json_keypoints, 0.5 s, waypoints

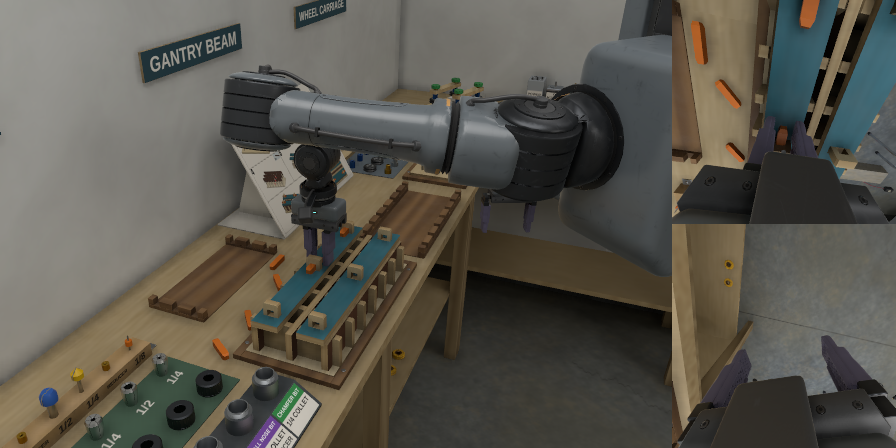R 533 -197 855, 0 0 -100, -43 -90 0, 94. L 467 333 944, -1 0 -100, -77 -64 0, 25. Base. Camera -483 755 1551, 80 -39 -46, -44 -90 -1
{"right": {"points": [533.5, -196.5, 974.6, 558.2, -145.2, 854.5, 508.7, -247.9, 854.6]}, "left": {"points": [467.6, 332.7, 1064.0, 449.8, 318.4, 944.1, 484.1, 347.1, 944.0]}, "base": [0.0, 0.0, 0.000]}

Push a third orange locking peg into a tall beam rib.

{"right": {"points": [533.2, -196.4, 974.6, 557.9, -145.1, 854.6, 508.4, -247.8, 854.6]}, "left": {"points": [498.5, 351.1, 1104.0, 483.6, 333.9, 984.1, 512.5, 368.0, 984.0]}, "base": [0.1, -0.1, 0.000]}
